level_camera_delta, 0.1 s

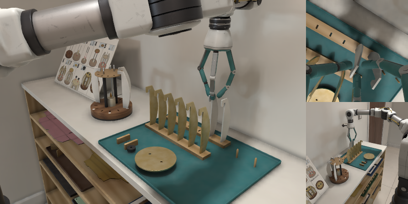R 189 311 790, 0 100 0, 64 0 -77, 19, tips 0 -16 199, 14 8 199, -14 8 199. Base. Camera 478, 0 39 92, 100 1 0

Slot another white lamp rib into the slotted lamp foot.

R500500500500500500498t500502500i498499500m502499500 B500500500
